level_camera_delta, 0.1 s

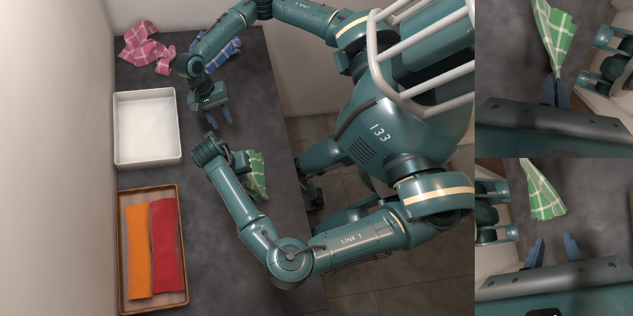R 12 964 561, 43 85 -31, -90 39 -19, 38. L 69 948 375, 43 90 8, 88 -44 16, 5. Camera 1063, 5 91 42, 100 -6 0

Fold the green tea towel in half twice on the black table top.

R502493504493502505504 L502484502496501508502
